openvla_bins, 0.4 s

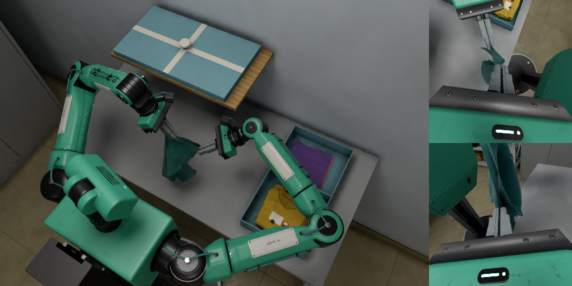R -45 26 1322, -86 34 38, -12 -85 51, 2. L -137 -29 1224, 48 60 63, -34 80 -50, 2. Base. Camera 1452, -8 -50 -86

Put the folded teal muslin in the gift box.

128 128 127 129 128 126 32 128 128 128 128 128 128 0 128 128 128
